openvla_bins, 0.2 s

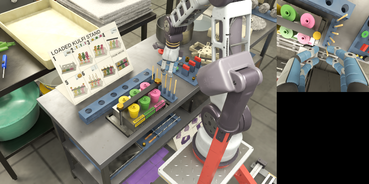R 147 -98 1230, -1 71 70, 40 -64 66, 20, tips 19 -17 146, 18 18 146, -18 16 146, -18 -19 146. Camera 992, 0 -71 -70

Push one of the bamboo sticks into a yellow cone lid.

156 136 134 128 128 128 22 128 130 128 128 125 127 128 124 127 128 131 127
